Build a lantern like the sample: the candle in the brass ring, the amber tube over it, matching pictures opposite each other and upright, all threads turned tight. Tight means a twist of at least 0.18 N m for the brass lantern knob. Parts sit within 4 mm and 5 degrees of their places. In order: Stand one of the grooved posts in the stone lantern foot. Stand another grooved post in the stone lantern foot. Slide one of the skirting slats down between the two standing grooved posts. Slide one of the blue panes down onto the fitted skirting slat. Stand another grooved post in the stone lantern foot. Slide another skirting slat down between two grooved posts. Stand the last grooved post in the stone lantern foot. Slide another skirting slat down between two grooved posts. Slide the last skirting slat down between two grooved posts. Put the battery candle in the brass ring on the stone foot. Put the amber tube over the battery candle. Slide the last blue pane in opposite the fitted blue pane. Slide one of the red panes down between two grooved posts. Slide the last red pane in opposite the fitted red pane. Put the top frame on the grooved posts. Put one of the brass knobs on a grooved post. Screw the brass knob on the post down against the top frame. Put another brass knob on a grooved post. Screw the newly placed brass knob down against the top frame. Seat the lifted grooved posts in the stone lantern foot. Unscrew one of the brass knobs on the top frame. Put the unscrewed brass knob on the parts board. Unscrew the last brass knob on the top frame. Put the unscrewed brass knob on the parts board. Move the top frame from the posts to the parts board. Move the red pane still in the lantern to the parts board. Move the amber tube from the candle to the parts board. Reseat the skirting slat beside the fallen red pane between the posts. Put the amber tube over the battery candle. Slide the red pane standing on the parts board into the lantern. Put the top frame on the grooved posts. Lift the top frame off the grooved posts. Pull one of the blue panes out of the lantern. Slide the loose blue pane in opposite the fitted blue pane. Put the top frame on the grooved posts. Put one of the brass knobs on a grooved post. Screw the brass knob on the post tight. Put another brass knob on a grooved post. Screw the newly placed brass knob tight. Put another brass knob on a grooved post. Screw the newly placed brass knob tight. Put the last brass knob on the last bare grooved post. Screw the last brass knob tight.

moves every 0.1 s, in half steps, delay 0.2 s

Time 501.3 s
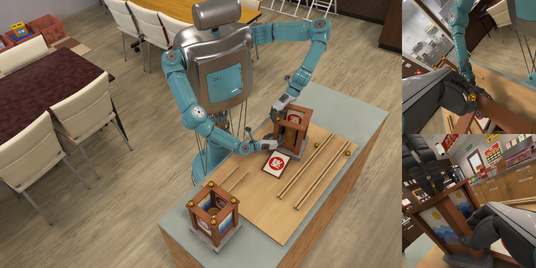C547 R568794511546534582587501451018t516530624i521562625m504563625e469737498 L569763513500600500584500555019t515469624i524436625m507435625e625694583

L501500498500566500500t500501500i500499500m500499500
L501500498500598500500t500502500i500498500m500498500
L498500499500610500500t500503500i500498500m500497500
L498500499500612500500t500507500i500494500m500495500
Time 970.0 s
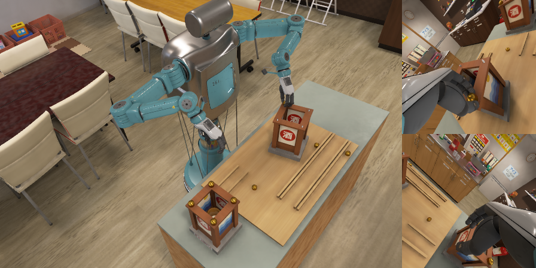C547 R491738454500600500572500431046t515516624i521577625m504577625e402705477 L582763539501600501476499597017t516469624i523437625m506436625e607708629

L503500499497582501500t499490497i500504499m499506498
L501500496497584501500t499492498i500503499m500505498
L501500498500592500500t498493498e501532453
L501500498500604500500t498494498i499502499
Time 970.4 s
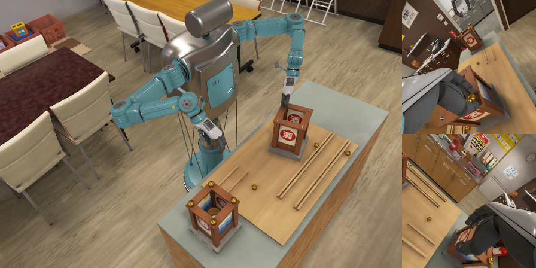C547 R491738454500600500572500431046t515516624i521577625m504577625e402705477 L583763539500600501537499593018t516469624i523437625m506436625e607708631

L501500498500612500500m500504498
L499500497500614500500t499493498e489506397
L498500499500612500500t499491497i500503499m499505498
L498500499501610498500t499490497i500504499e477486401
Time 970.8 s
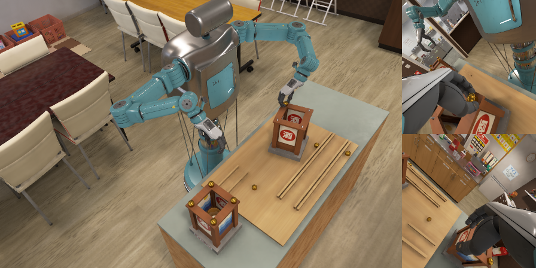C547 R491738454500600500572500431046t515516624i521577625m504577625e402705477 L583763539500600500590500544018t516470624i523437625m507436625e607714617

L500500500501574498500t500496499i500502500m500502499
L501498498501526498500t500501500i499500500m501500500
L502500501501468498500t500502500i499499500m501499500
L501500503501418498500t500502500i500498500m500498500e521498573
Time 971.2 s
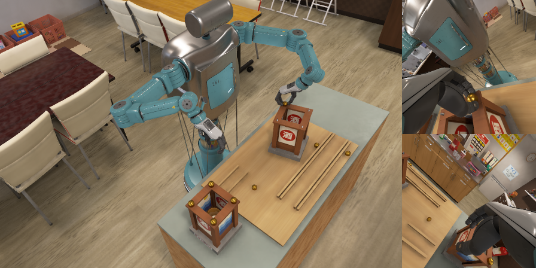C547 R491738454500600500572500431046t515516624i521577625m504577625e402705477 L583763539499600500597501475018t516469624i524437625m506436625e603713598

L501500503501394498500t500502500i500497500m500497500
L499500502500388500500t500504500i500495500m500495500
L499500502498390499500t499504500i500495500e510484601
L499500502498392499500t499504500
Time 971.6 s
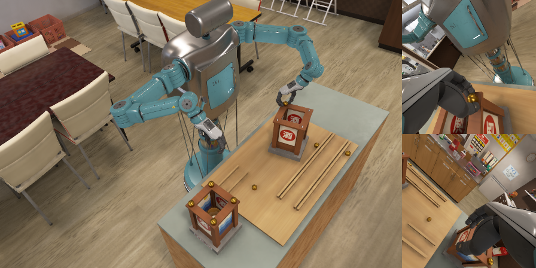C547 R491738454500600500572500431046t515516624i521577625m504577625e402705477 L583763539501600500598499521023t516472624i523435625m507434625e606713610

L499498502497400501500
L497498501497410501500
L498500499499416502500
L496500499499416502500e497512512
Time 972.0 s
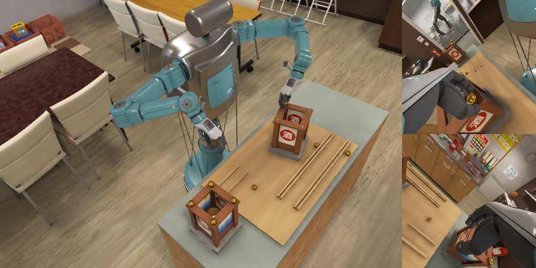C547 R491738454500600500572500431046t515516624i521577625m504577625e402705477 L583763539501600500555499584032t515476624i523430625m507430625e607709628

L498500499500416500500e499538502
L500500500500410500500e499546480
L501500498500398500500
L501498496498390499500i500499500m499501500
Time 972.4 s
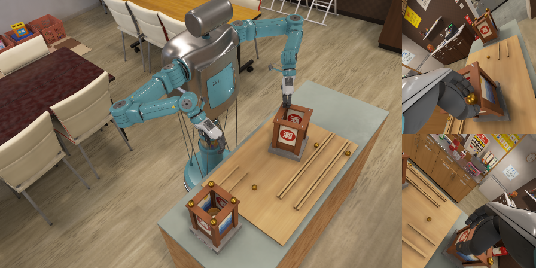C547 R491738454500600500572500431046t515516624i521577625m504577625e402705477 L582763539500600501497499600032t515477624i523430625m507430625e607711632

L501498496498388499500t500495500i500502500m499503499
L501500498500386500500t500497500i500503500m500505500e487510385
L498502499502386501500t500496500i500504500e481478379
L498500499503410499500t500497500i500504500m500504500e482460405
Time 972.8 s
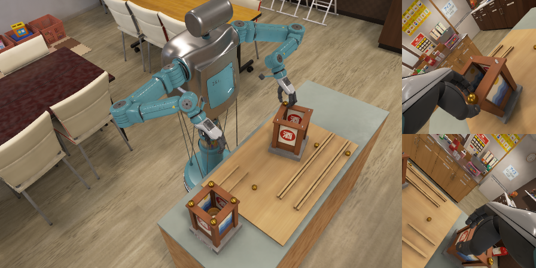C547 R491738454500600500572500431046t515516624i521577625m504577625e402705477 L582763539499600500428500569031t515476624i523430625m506430625e606717618

L500498500501454496500i500504500m500503500
L502500501501510498500t500497500
L502500501502564501500i500500499e517482556
L501500503502598501500t501492498i500502499m500504498
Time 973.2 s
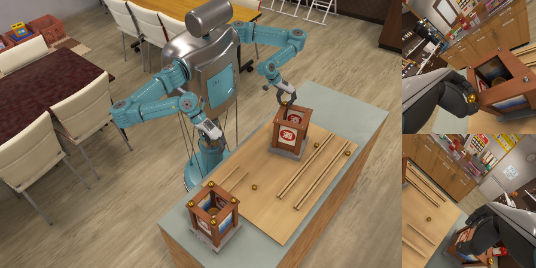C547 R491738453500600500572500431046t515516624i521577625m504577625e402705477 L582763539500600499401500515022t515472624i523435625m506435625e603713600

L501500503500610500500t501486496i499505499m500507497
L501500503500612500500i499506499e510488611
L502500501500608500500t500487496i499508498m499507498
L500500500499602502500t500487496i499509497
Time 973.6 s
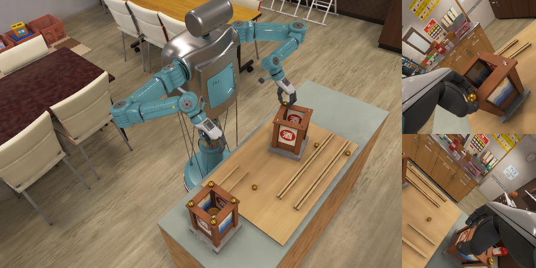C547 R491738454500600500572500431046t515516624i521577625m504577625e402705477 L582763539500600501427499568019t516469624i524435625m506437625e607710616

L500500500499594502500i499509498m500507498e497486542
L502500501497586501500
L503500499497582501500i499508498
L503500499500582500500
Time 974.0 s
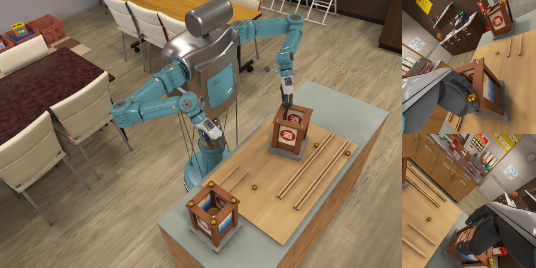C547 R491738454500600500572500431046t515516624i521577625m504577625e402705477 L582764539500600501493499600017t516469624i524436625m506438625e607708631

L501500498500584500500
L501500498500592500500t499488497i499506498m500505498e502530451
L500500500500604500500t499489497
L500500500500612500500
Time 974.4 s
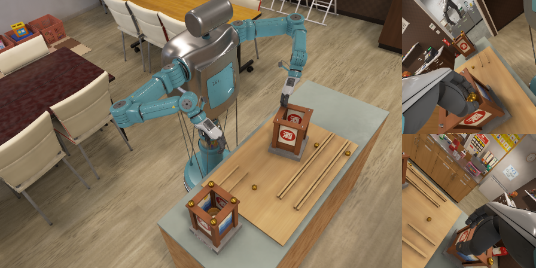C547 R491738454500600500572500431046t515516624i521577625m504577625e402705477 L583763539500600501551499586018t516469624i524436625m507438625e607708629

L499500497500614500500t500490497
L499500497500612500500m500504498e482500398
L498500499498610499500e477486401
L500498500501576498500
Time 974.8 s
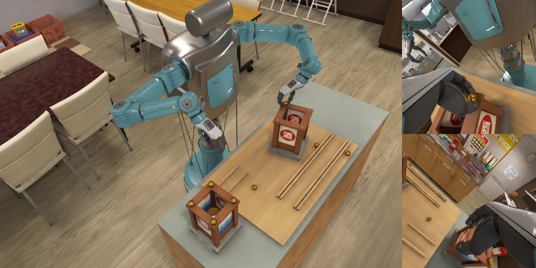C547 R491738454500600500572500431046t515516624i521577625m504577625e402705477 L583763539500600500597500525018t516470624i524436625m507438625e606714612

L500498500501532498500
Lt500488496m499505498
hold
Lt500490497
